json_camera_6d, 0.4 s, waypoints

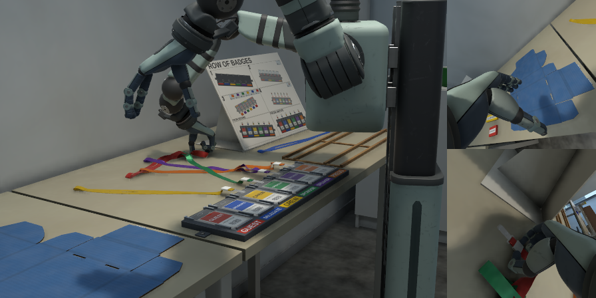R -62 19 1717, 3 97 25, 89 -14 44, 8, tips 14 24 90, 15 53 91, 5 36 62, -8 33 55. L -93 -60 902, 2 97 24, 98 3 -20, 81, tips 13 10 103, 18 -89 104, 3 -90 105, -11 -90 102. Base. Camera 427, -2 -97 -24
{"right": {"position": [-0.062, 0.019, 1.717], "rotation": [-0.458, -0.210, 0.864, 0.888, -0.139, 0.438], "gripper": 0.008, "thumb": [0.014, 0.024, 0.090], "index": [0.015, 0.053, 0.091], "middle": [0.005, 0.036, 0.062], "ring": [-0.008, 0.033, 0.055]}, "left": {"position": [-0.093, -0.060, 0.902], "rotation": [0.202, -0.242, 0.949, 0.979, 0.028, -0.201], "gripper": 0.081, "thumb": [0.013, 0.010, 0.103], "index": [0.018, -0.089, 0.104], "middle": [0.003, -0.090, 0.105], "ring": [-0.011, -0.090, 0.102]}, "base": [0.000, 0.000, 0.000]}

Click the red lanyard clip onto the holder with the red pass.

{"right": {"position": [-0.063, 0.019, 1.716], "rotation": [-0.459, -0.209, 0.864, 0.888, -0.139, 0.438], "gripper": 0.000, "thumb": [0.015, 0.031, 0.088], "index": [0.016, 0.046, 0.089], "middle": [0.005, 0.037, 0.056], "ring": [-0.008, 0.034, 0.050]}, "left": {"position": [-0.093, -0.061, 0.902], "rotation": [0.202, -0.241, 0.949, 0.979, 0.029, -0.201], "gripper": 0.081, "thumb": [0.013, 0.010, 0.103], "index": [0.018, -0.089, 0.104], "middle": [0.003, -0.090, 0.105], "ring": [-0.011, -0.090, 0.102]}, "base": [0.000, 0.000, 0.000]}
